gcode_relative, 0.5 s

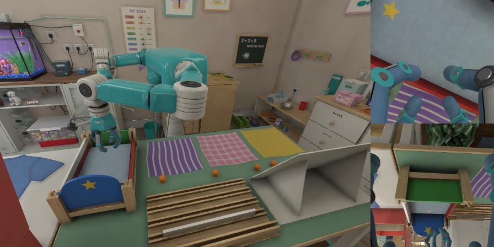R 396 7 226, 7 55 -83, -62 67 40, 126, tips 0 -73 123, 72 0 123, 0 72 123, -72 0 123. L 423 395 170, 1 1 -100, 88 -48 1, 36, tips 0 25 123, 25 0 123, 0 -25 123, -25 0 123. Base. Camera 386 953 546, -38 -78 -50, -91 42 3

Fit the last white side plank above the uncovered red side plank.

T2 G91 G1 X-74.3 Y54.7 Z-2.5 A0.0 B0.3 C14.8 S36.1
